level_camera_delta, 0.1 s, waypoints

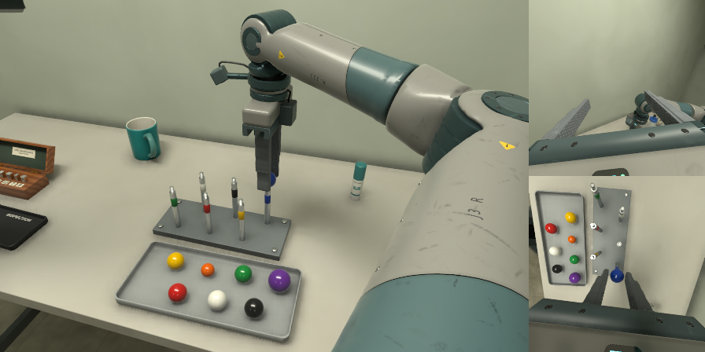R 10 397 568, 0 100 0, 34 0 94, 39. L -206 58 573, 80 10 59, 59 -29 -75, 128. Camera 529, 0 57 82, 100 -1 0

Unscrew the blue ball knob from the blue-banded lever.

R500500500500465500486 L500500500500500500500
